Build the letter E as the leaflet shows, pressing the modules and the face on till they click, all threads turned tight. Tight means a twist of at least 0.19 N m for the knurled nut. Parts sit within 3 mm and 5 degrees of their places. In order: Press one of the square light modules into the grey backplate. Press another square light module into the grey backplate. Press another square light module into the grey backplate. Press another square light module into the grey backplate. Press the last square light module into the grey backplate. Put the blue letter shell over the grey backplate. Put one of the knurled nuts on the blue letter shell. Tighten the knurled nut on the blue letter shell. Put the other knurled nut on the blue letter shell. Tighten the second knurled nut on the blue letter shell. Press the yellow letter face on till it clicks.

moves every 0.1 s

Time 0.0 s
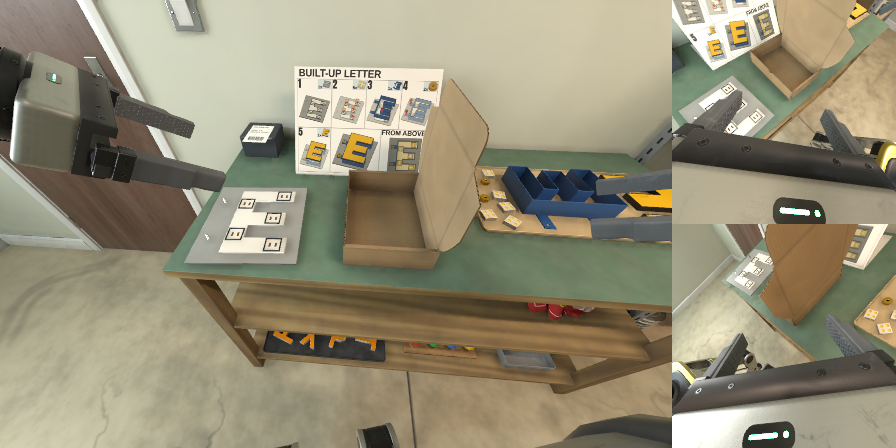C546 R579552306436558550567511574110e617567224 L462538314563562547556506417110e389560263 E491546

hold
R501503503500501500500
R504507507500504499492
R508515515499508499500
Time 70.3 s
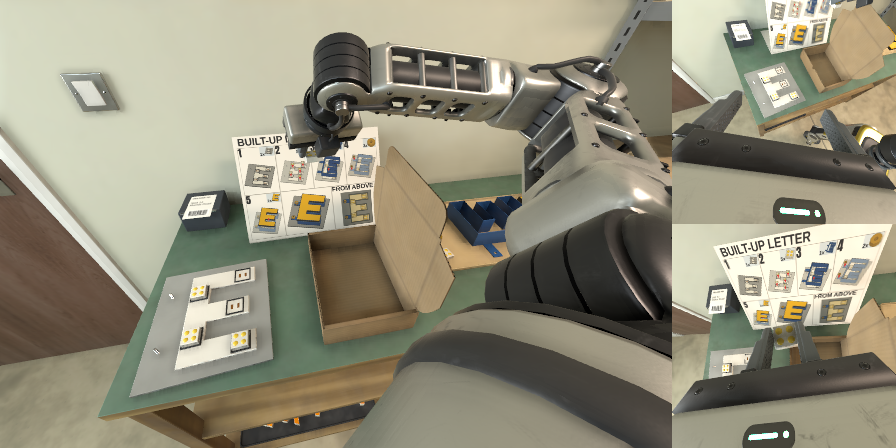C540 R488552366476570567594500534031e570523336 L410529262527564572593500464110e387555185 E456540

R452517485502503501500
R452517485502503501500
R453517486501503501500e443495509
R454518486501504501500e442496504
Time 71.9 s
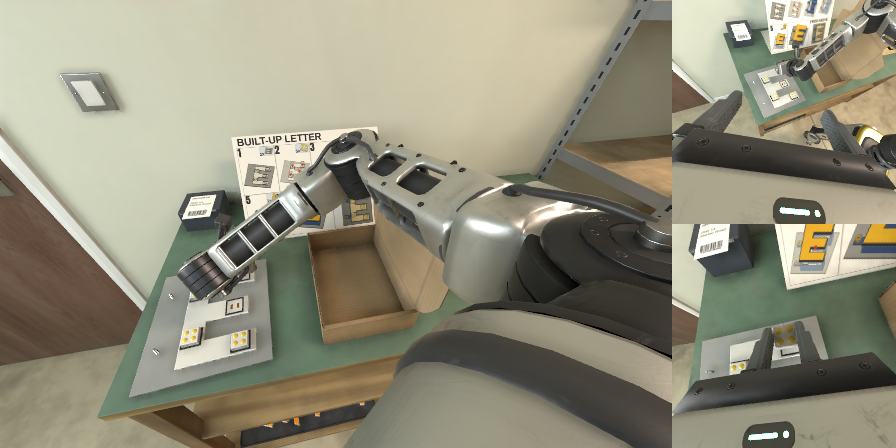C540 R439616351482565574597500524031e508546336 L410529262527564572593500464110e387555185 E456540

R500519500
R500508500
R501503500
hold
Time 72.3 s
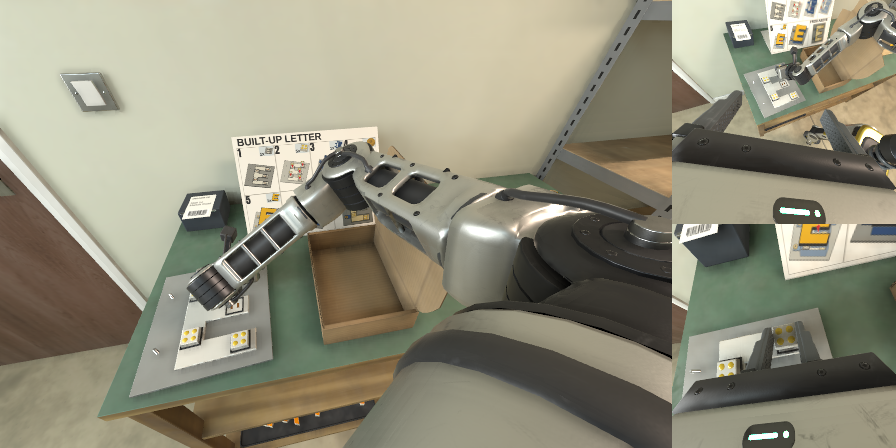C540 R439621352481565574597500525031e507549335 L410529262527564572593500464110e387555185 E456540

hold
hold
R500502500499500500500
R500505500
R500507500
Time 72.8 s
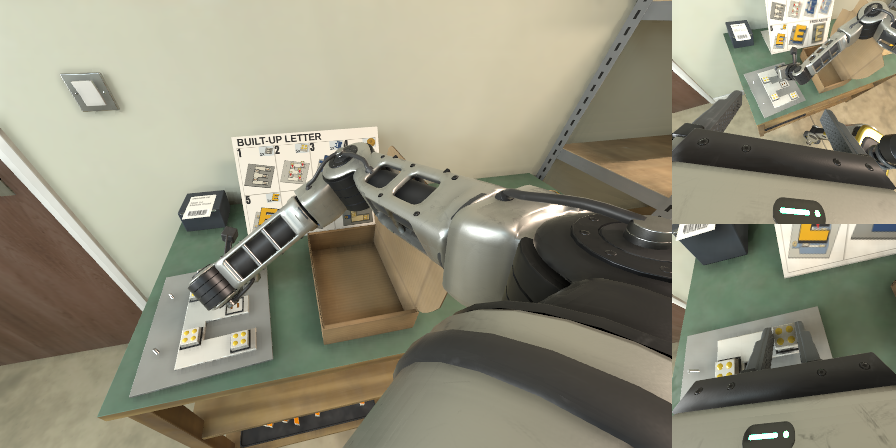C540 R440622352481566573597500525031e508549335 L410529262527564572593500464110e387555185 E456540

R500506500
R500505500
R500505499
R500506499
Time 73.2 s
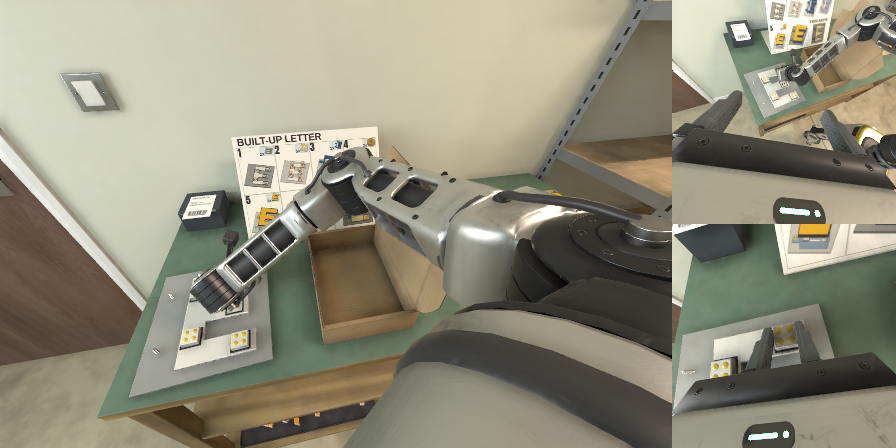C540 R439624352481565574597500525031e507551335 L410529262527564572593500464110e387555185 E456540

R500510499
R501513499499499500500
R501515500
R501515500
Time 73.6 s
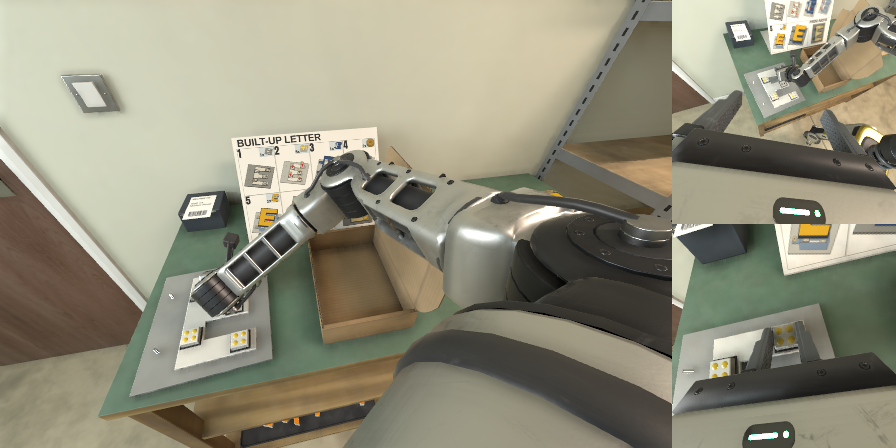C540 R439624352480563575597500525031e506552335 L410529262527564572593500464110e387555186 E456540

R501514500
R501508500
R501501500
R500500500
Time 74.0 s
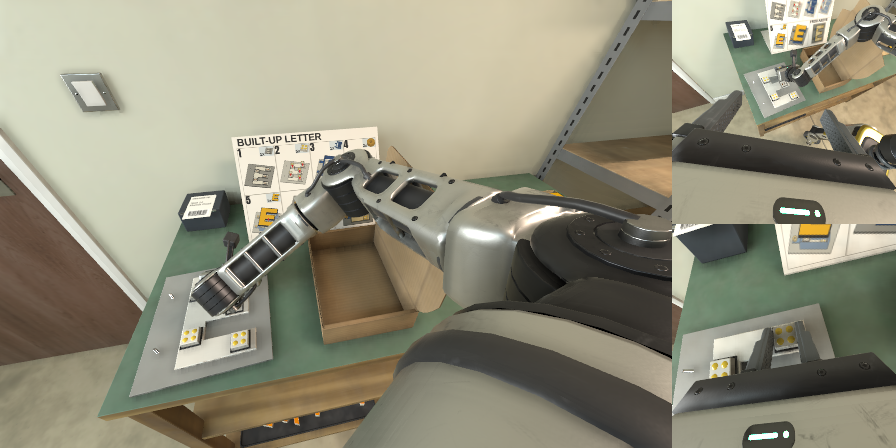C540 R440624352480564574597500525031e507551335 L410529262527564572593500464110e387555185 E456540

hold
hold
hold
R500500500499500500513 L500500500
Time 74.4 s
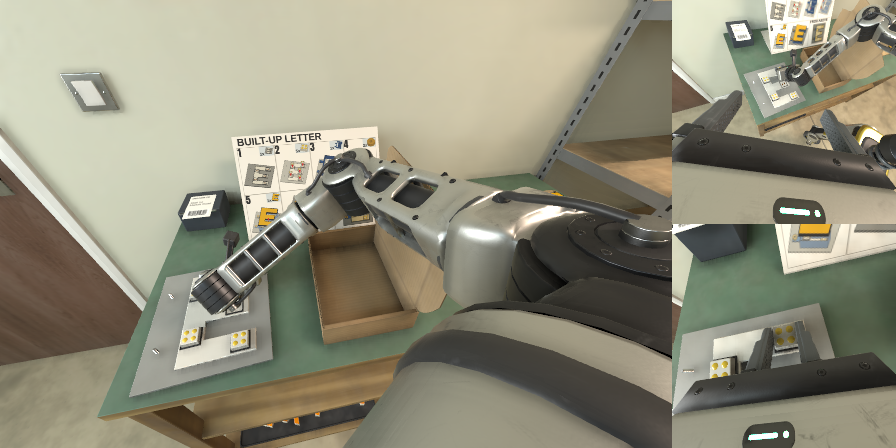C540 R439624352481565573597500525031e507551335 L410529262527564572593500464110e387555185 E456540

hold
hold
hold
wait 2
R500493500
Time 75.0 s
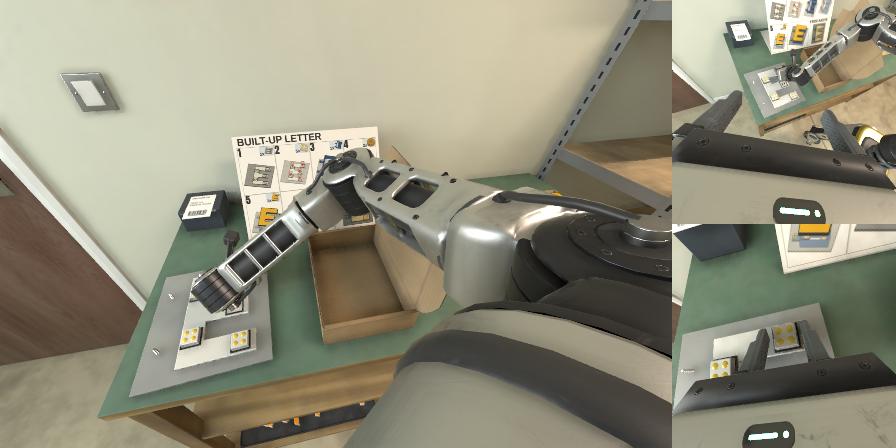C540 R439624352481566573597501525044e508551335 L410529262527564572593500464110e387555185 E456540

R500484500
R500472500e504481506
R500461499e505475507
R500452500500499500500e509472508
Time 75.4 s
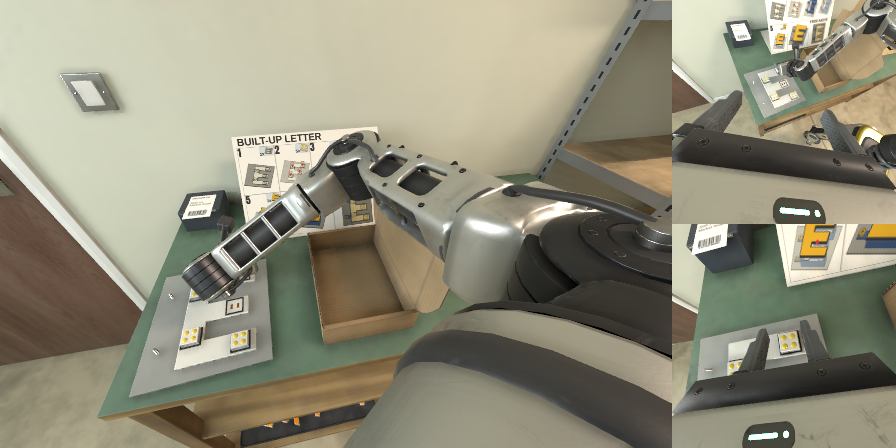C540 R439615351480566573597501525044e509544337 L410529262527564572593500464110e387555185 E456540

R500449500e510471507
R500447501499500499500
R499447500499500499500
R499447500
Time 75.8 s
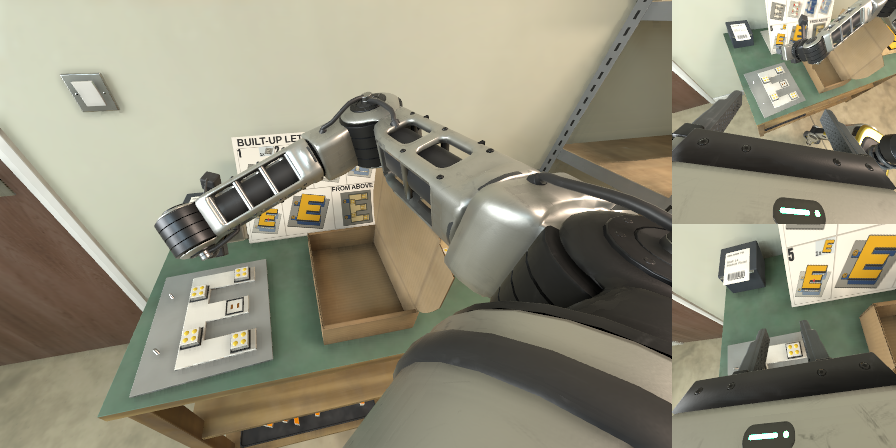C540 R440590351480566572596500526044e514532340 L410529262527564572593500464110e387555185 E456540

R500447501500499500500
R501446503499499500500e510472500
R501447504499498500500e511471499
R503448506499497499500
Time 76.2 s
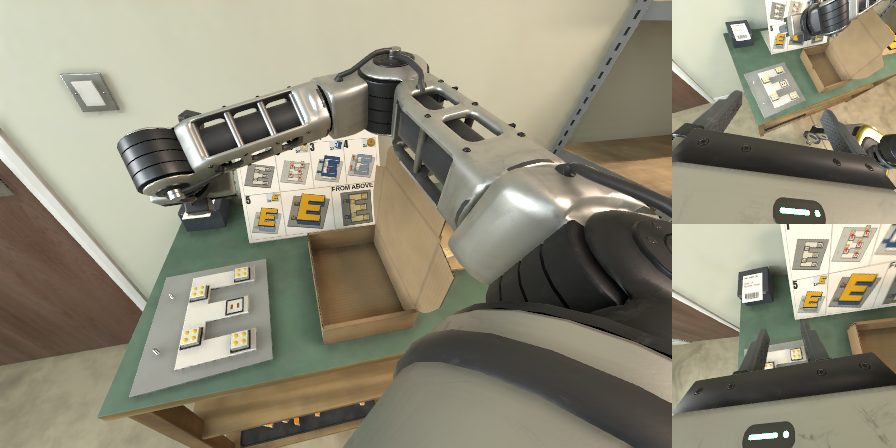C540 R440566352478567571596501529044e518520340 L410529262527564572593500464110e387555185 E456540

R505449510499495499500
R508452518499492500500
R512459525499489500500
R517474534499486500500
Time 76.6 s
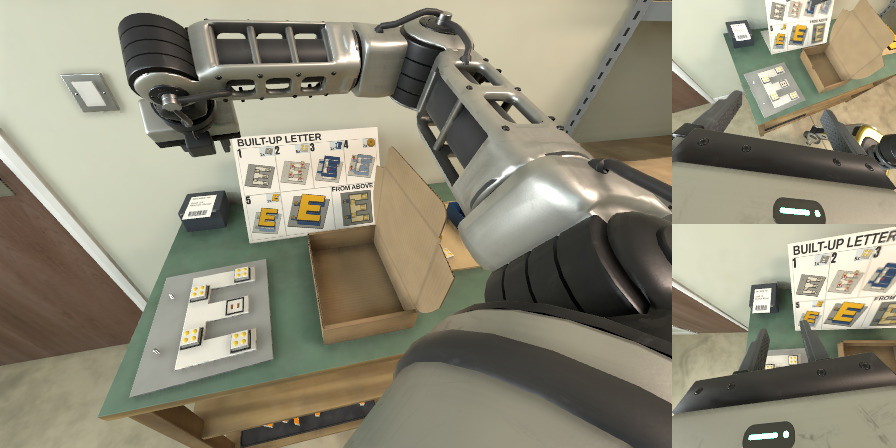C540 R443546359471569567592500540044e529513340 L410529262527564572593500464110e387555185 E456540

R520489540499483499500
R524502542499482499500
R527507541500483500500
R531509539500484500500e542514496
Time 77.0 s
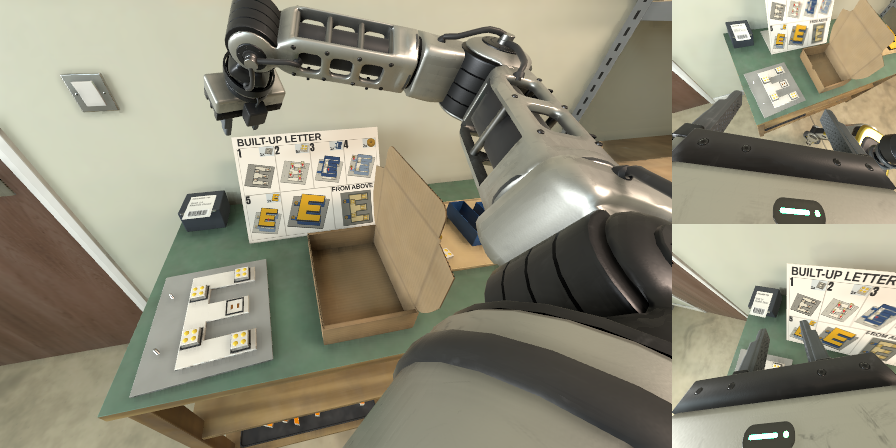C540 R454544377456570556579501562044e549519341 L410529262527564572593500464110e387555185 E456540

R535509537500485499500
R539508533500487499500
R541508530500489499500
R543507527500491499500
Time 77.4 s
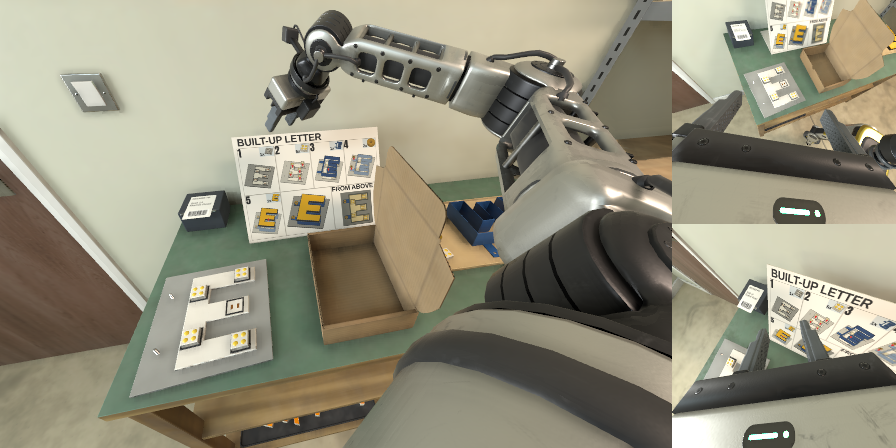C540 R470548392446571546565500576044e564524338 L410529262527564572593500464110e387555185 E456540

R546507524499492499500
R548506521499494499500
R549506518500496499500
R551505513500497500500
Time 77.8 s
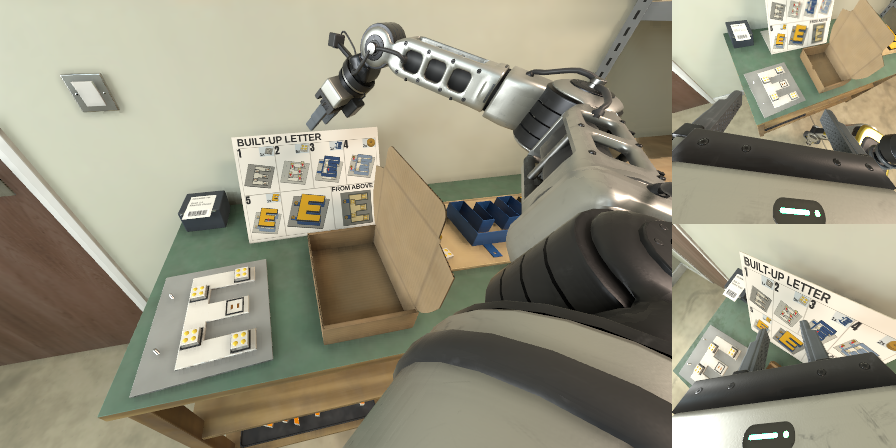C540 R491551401443572540558500582044e575528333 L410529262527564572593500464110e387555185 E456540

R549505509
R530503505
R509501502500500499500
hold
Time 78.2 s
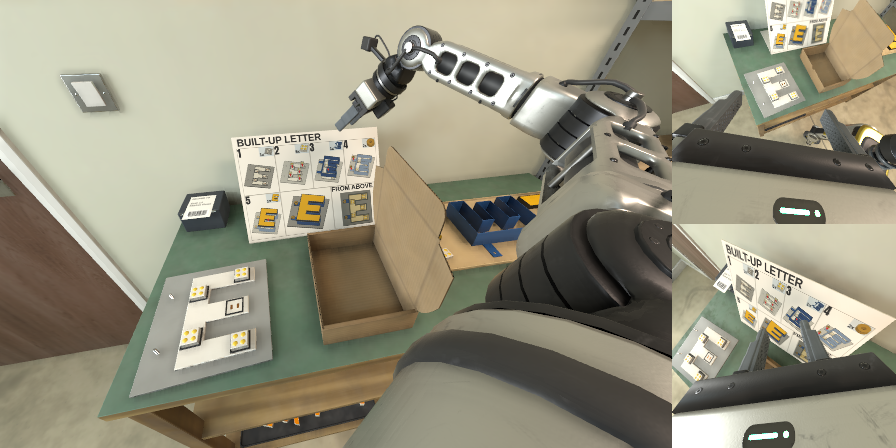C540 R504552404442572539557501582044e582530329 L410529262527564572593500464110e387555185 E456540

R499500500
R504501500
R523502500500502500500
R543503499500503500500
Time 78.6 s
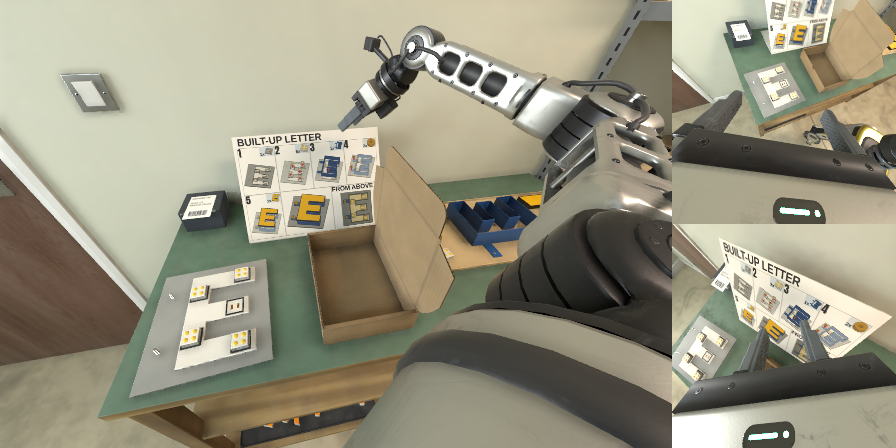C540 R508552404443572540558500582044e584531327 L410529262527564572593500464110e387555185 E456540

R554504496500505500500
R554504493500506500500
R553503489500508499500e525513473 Le500500501
R552503485499510499500
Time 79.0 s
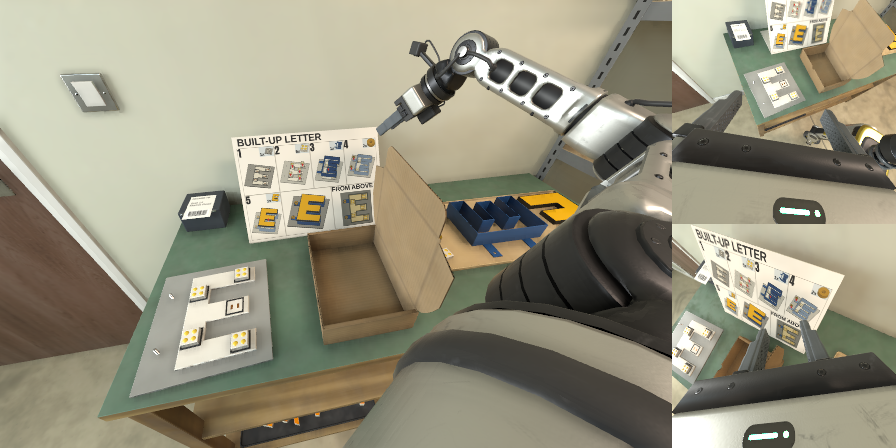C540 R532554401447572545565500576044e595535316 L410529262527564572593500464110e387555185 E456540

R550503481499511500500
R548503477500512500500
R546502472500514500500e520513460
R543503468500516500500e518513456
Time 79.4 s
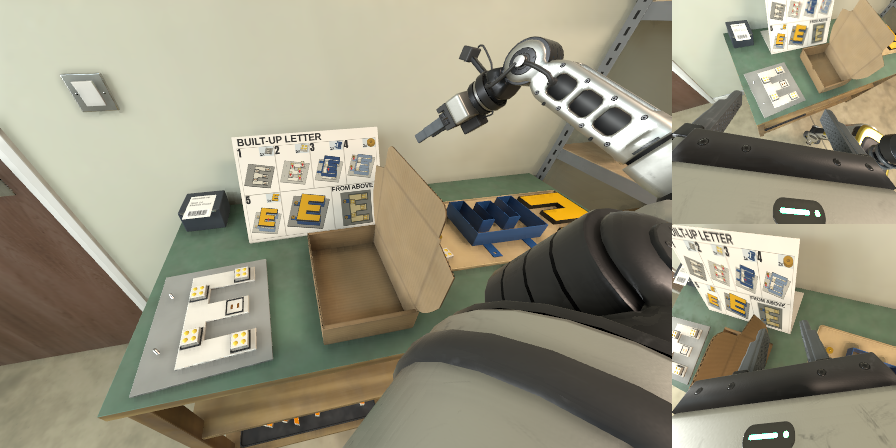C540 R553555391457572554578500562044e605540299 L410529262527564572593500464110e387555185 E456540

R540507466500517500500e515514453
R537513466499516500500e511514453
R532525470499514500500
R526537475499511499500
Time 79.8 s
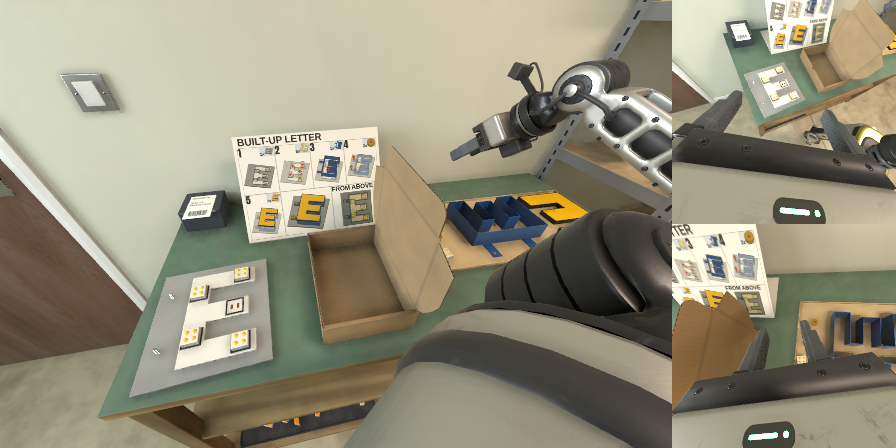C540 R569561377471572563591500542044e610546279 L410529262527564572593500464110e387555185 E456540

R517546483499507499500e500513468
R510551490499504500500e498514477
R505553495e497513485
R503553498e499504492
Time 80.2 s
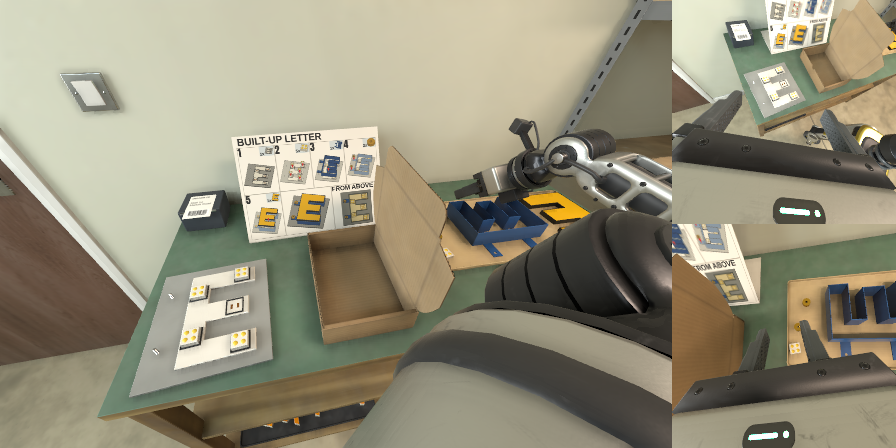C540 R575583371476573564594500535044e610552268 L410529262527564572593500464110e387555185 E456540

R501553499e502490500
R500553499499500499500e504481509
R500550500e504479516
R501544500e502487517
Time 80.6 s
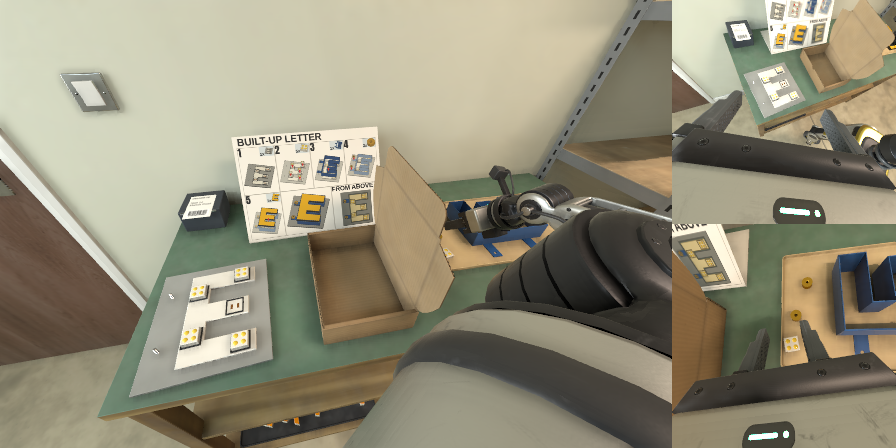C540 R575606371476573564594500535044e611546271 L410529262527564572593500464110e387555185 E456540

R501532499
R500519499
R500508500
hold
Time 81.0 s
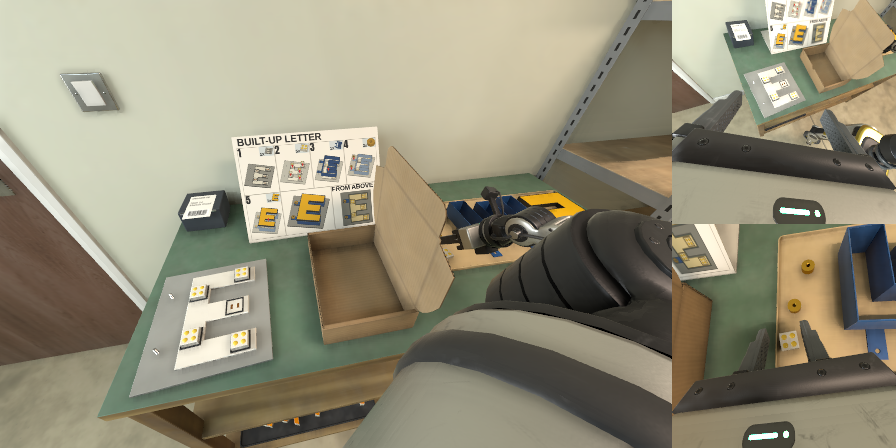C540 R575615371476573564594500535044e611546274 L410529262527564572593500464110e387555185 E456540

R500500500
hold
R500500500
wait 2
R500506500499499500500
R500512500
R500519500
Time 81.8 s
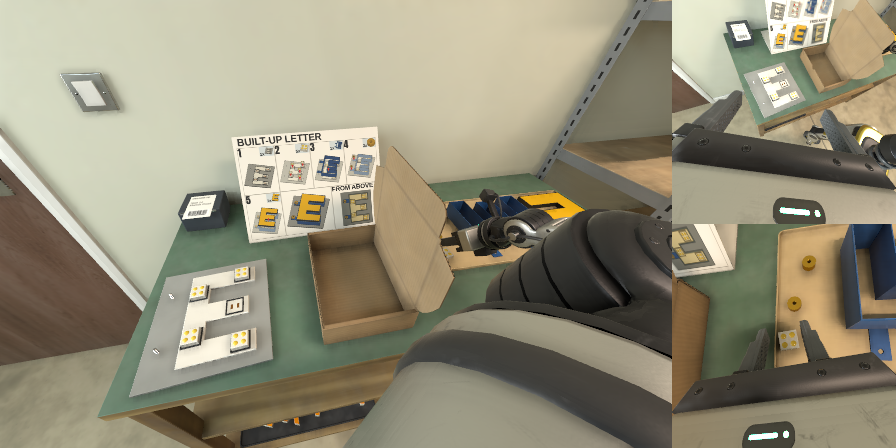C540 R575618371476574563593500536044e611546275 L410529262527564572593500464110e387555185 E456540

R499522500
R500519499
R500513499
R500506500
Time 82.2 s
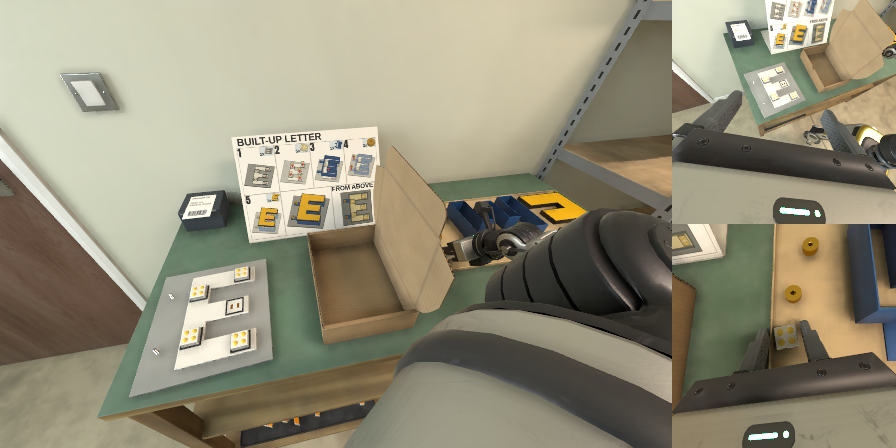C540 R575626371476574563593500536044e610550277 L410529262527564572593500464110e387555185 E456540

R500502500
hold
R500500500500500500460
R500500500500500500460
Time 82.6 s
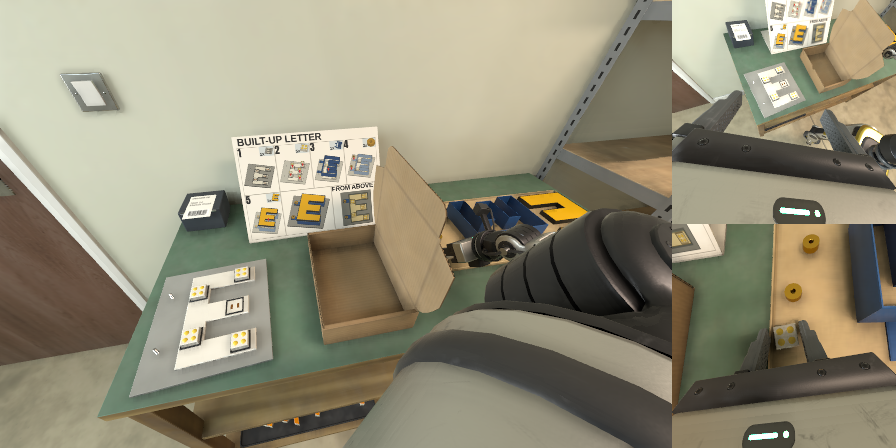C540 R575627371476574563593500536031e610550277 L410529262527564572593500464110e387555185 E456540

R500500500500500500469
hold
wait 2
R500493500
R500485501
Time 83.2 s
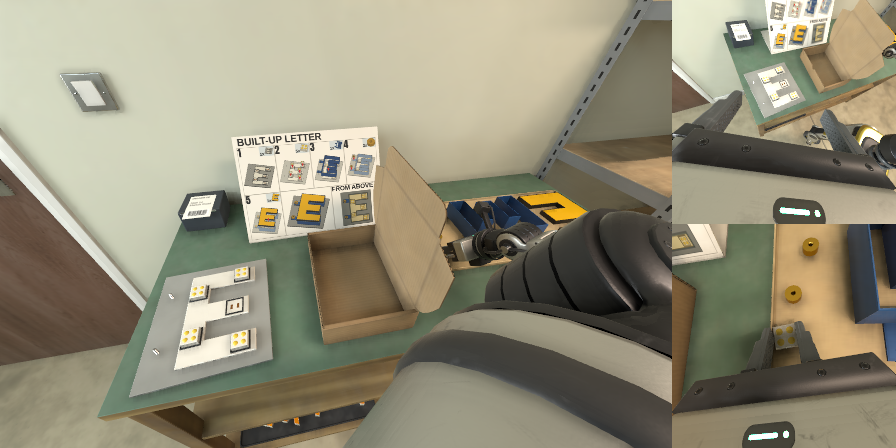C540 R575624371476574563593500536031e610550277 L410529262527564572593500464110e387555185 E456540

R496478506499497500500
R490472513498494499500e502480514
R484466521498491499500e499484521
R480462526498488499500e497487525
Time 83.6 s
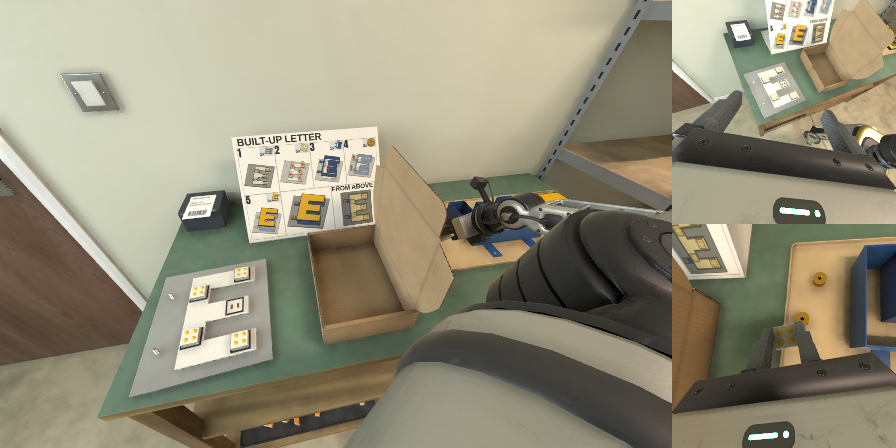C540 R570611378470576558589500545031e610543282 L410529262527564572593500464110e387555185 E456540

R477461528497487498500e494491530
R476461529497486498500e492496530
R476460529498486498500e490497531
R476460528498487498500e487496534
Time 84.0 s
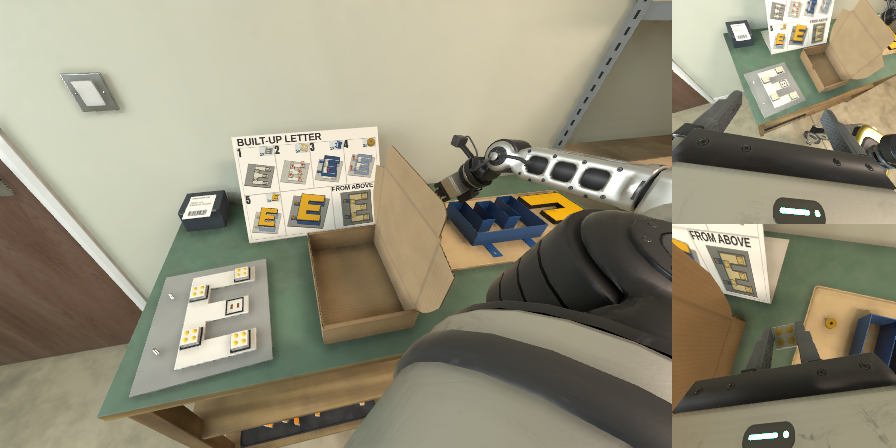C540 R561596389462579549579500561031e607540295 L410529262527564572593500464110e387555185 E456540

R475460527497487498500
R474460525498487498500
R472461523498488498500
R470460520498488498500
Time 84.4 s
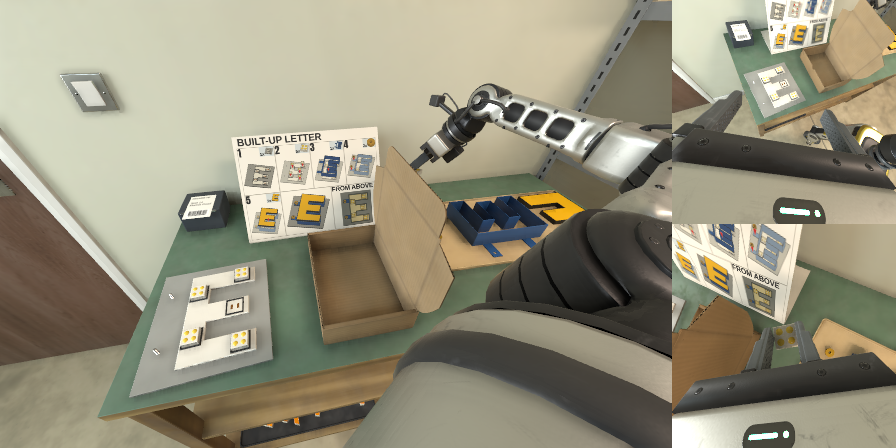C540 R548576401456582536564501577031e599536311 L410529262527564572593500464110e387555185 E456540

R467460516498488497500
R466461513499489497500
R464462508499491498500
R461463502499492498500
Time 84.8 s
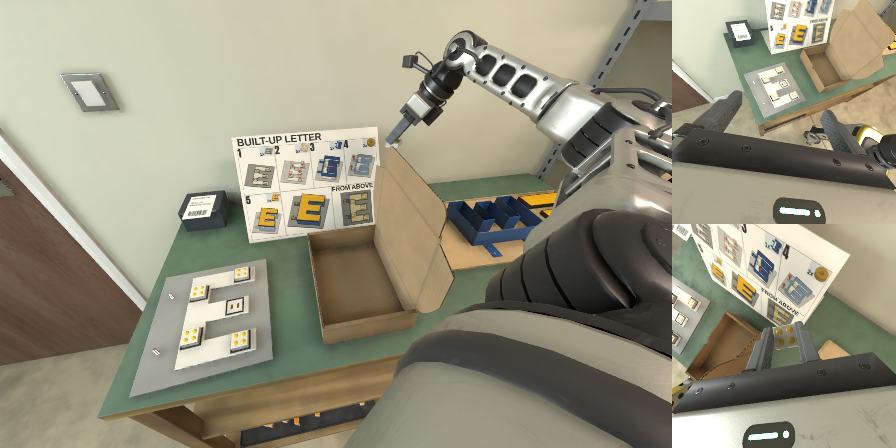C540 R532559405454584527551500586031e587531325 L410529262527564572593500464110e387555185 E456540

R458467494499494499500
R456472488500497499500
R455479481
R455485475500502501500
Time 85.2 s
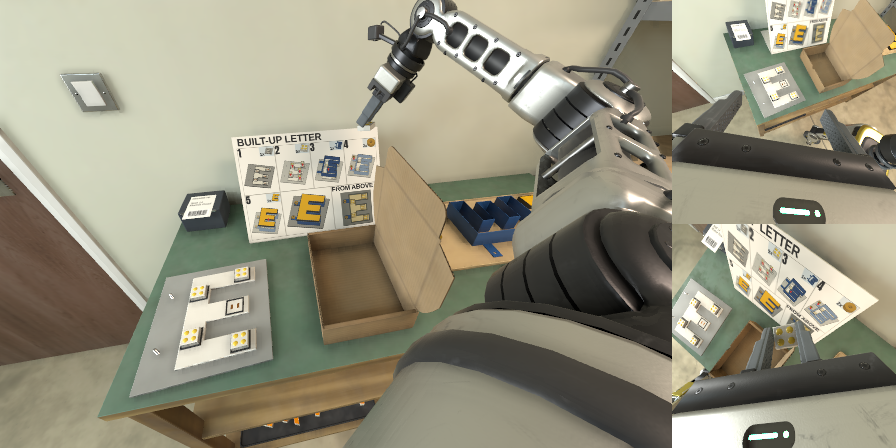C540 R513548399454585525547500588031e579528331 L410529262527564572593500464110e387555185 E456540

R456491470500505502500
R458496466501507502500e499497500
R460501464501508502500e498497501
R464503466501508502500e494495503
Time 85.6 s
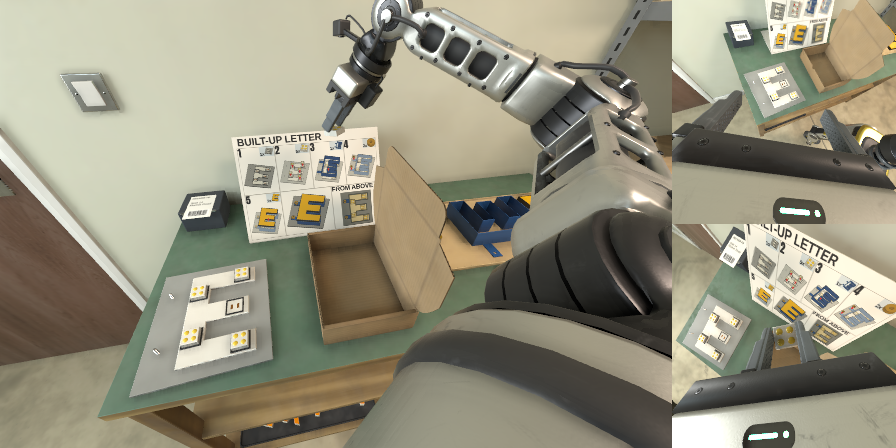C540 R495547384455583532557499582031e578527331 L410529262527564572593500464110e387555185 E456540

R477504479500505501500
hold
hold
hold
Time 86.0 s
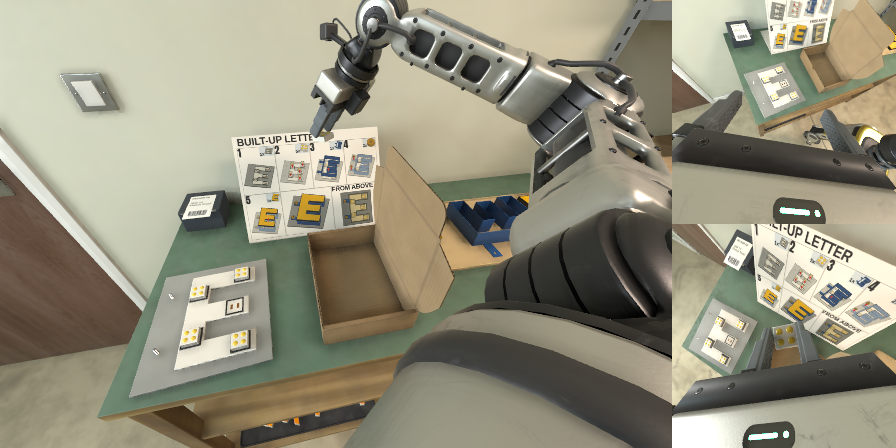C540 R491548380455583533559500581031e577526332 L410529262527564572593500464110e387555185 E456540

R484503485500505501500
R468507469501510502500
R462510463502512502500
R463512463502512502500
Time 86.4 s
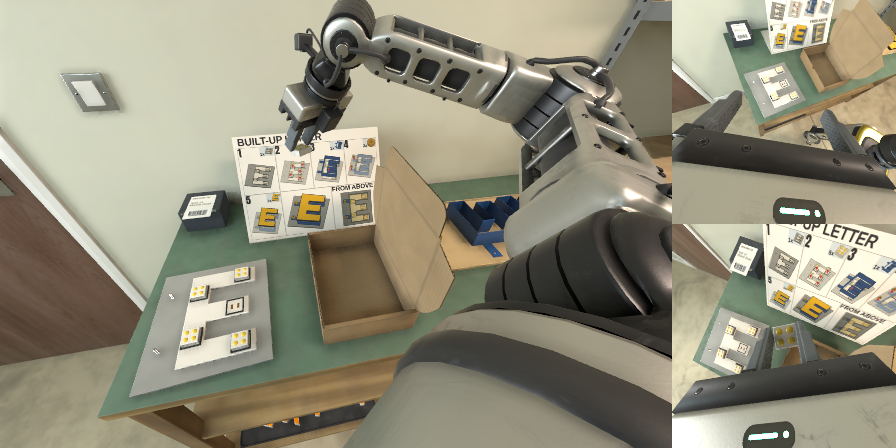C540 R478551368459581541570500571031e572524335 L410529262527564572593500464110e387555185 E456540

R464514464502513502500
R464515464502513502500e460488513
R465516464502514502500
R466517465502514502500
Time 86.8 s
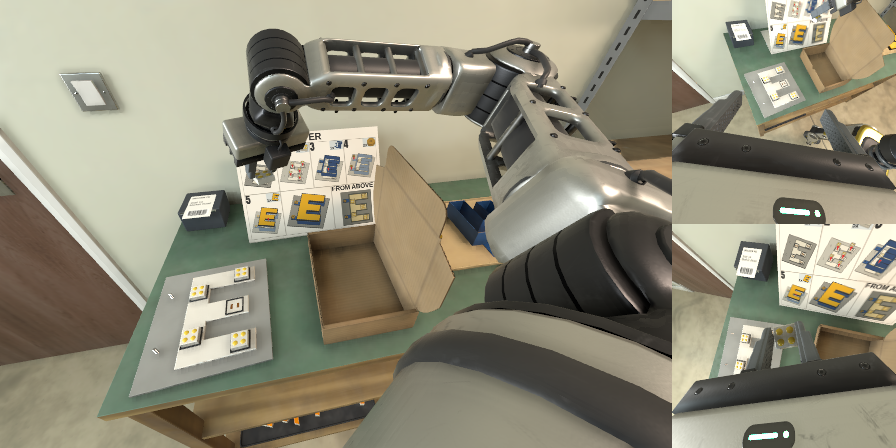C540 R465556354465579550581500558031e555520340 L410529262527564572593500464110e387555185 E456540

R467521465502514502500
R468524466502513502500
R470529469503513502500
R473534472502512501500e441508493
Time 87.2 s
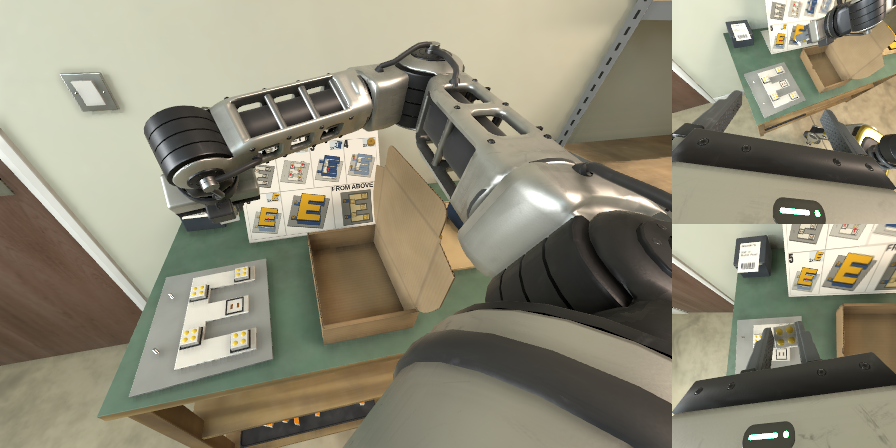C540 R449569338475576560592500538031e528520342 L410529262527564572593500464110e387555185 E456540

R477540476502510501500
R482545480502508501500
R488550486501505501500
R493552492500503500500
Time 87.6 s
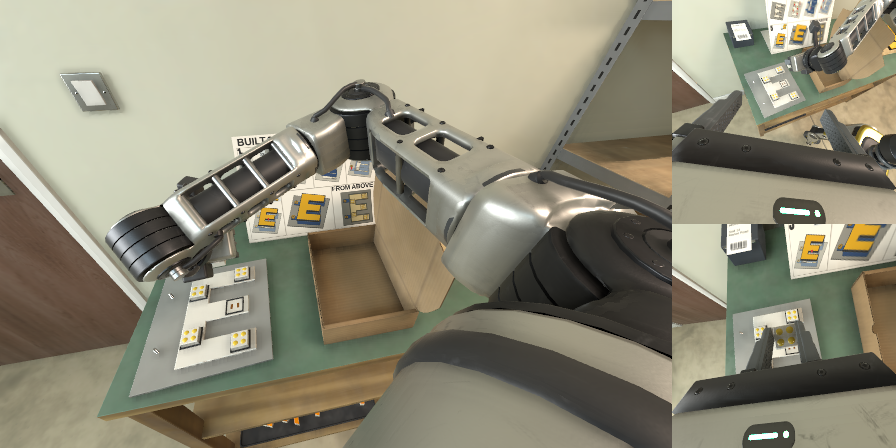C540 R442589331481574565596500528031e509529338 L410529262527564572593500464110e387555185 E456540

R497554497500502500500e488528495
R499554499e490526494
R500551499
R500545500
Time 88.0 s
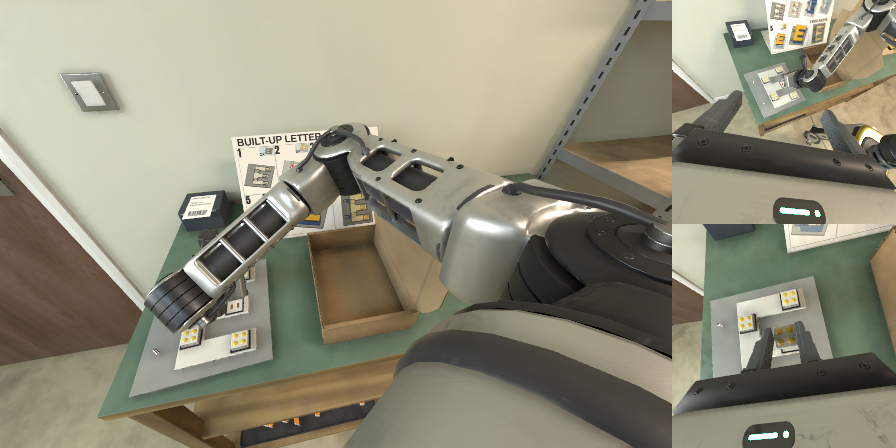C540 R441613330482574565596500527031e504542335 L410529262527564572593500464110e387555185 E456540

R500533500
R500521500
R501510499
hold
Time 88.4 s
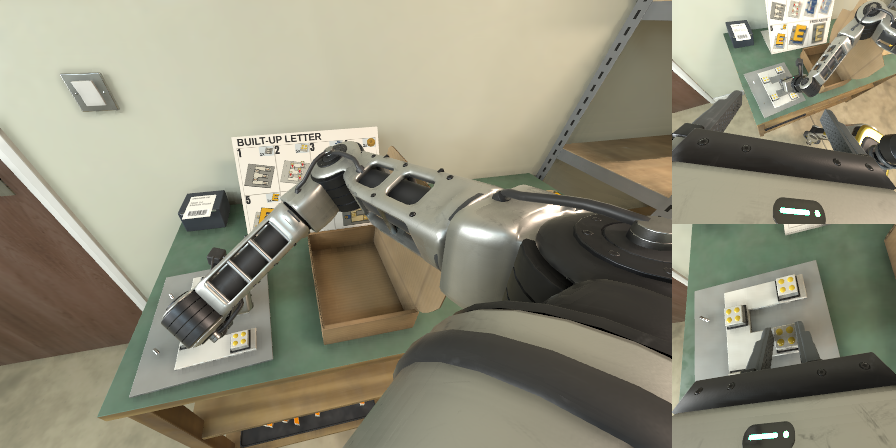C540 R441620330482574565596500527031e503548333 L410529262527564572593500464110e387555185 E456540

hold
R500500501500501500500
hold
hold
hold
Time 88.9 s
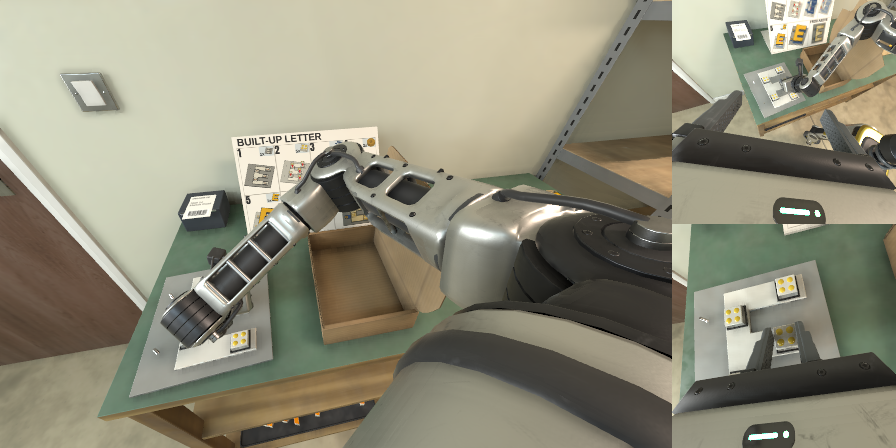C540 R442620330482574565597500526031e503548333 L410529262527564572593500464110e387555185 E456540

R499503499
R499506499
R500506500
R500505500
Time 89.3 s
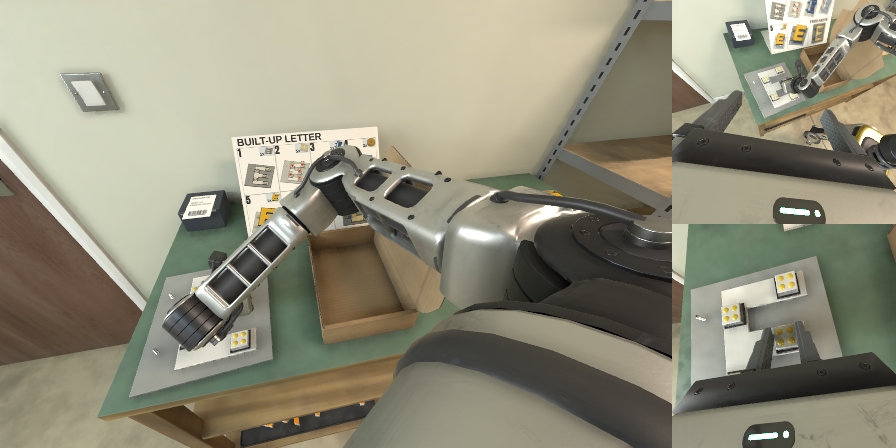C540 R441623330483574565597500526031e503549333 L410529262527564572593500464110e387555185 E456540

R500505500
R500505500
R500507500
R500510500
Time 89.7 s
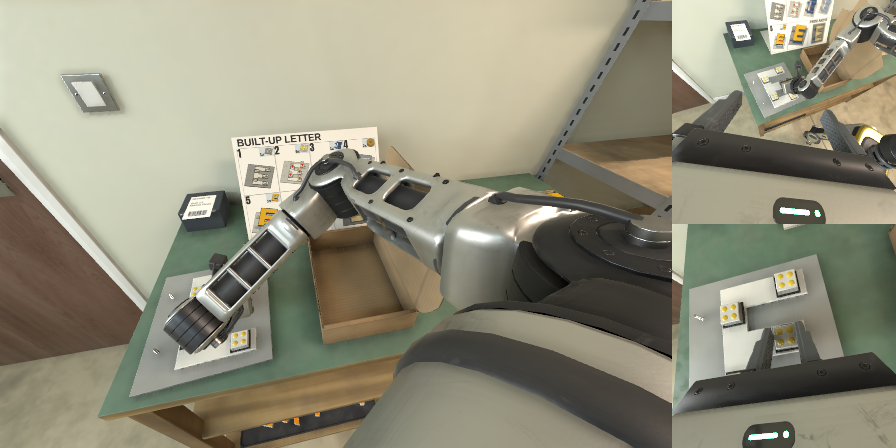C540 R441624330482573566597500526031e502550333 L410529262527564572593500464110e387555185 E456540

R500513500499500500500
R500515500
R500515501
R500513501
